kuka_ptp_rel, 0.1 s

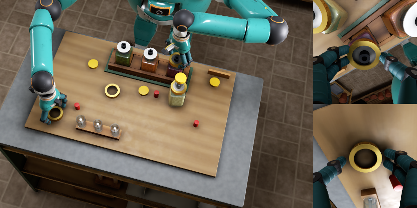R joints 106 52 -72 52 91 -89 -145, 667 -273 36, 1 1 -100, -98 21 -1, 68, tips 0 -43 146, 12 42 147, -12 42 147. L joints 126 69 -76 127 -67 89 -42, 373 123 151, -1 0 -100, -61 -79 0, 51, tips 0 34 145, 12 -34 146, -12 -34 147. Torso joints 395. Base. Camera 1229 186 1479, -44 -6 -90, -25 97 6

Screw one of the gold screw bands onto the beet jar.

R: PTP_REL {A1 0.02, A2 -0.02, A3 0.00, A4 -0.07, A5 0.00, A6 -0.01, A7 -0.04}
R: GRIP(68.6)
L: PTP_REL {A1 -1.51, A2 -0.10, A3 1.90, A4 0.13, A5 -0.41, A6 0.83, A7 -11.30}
L: GRIP(35.9)
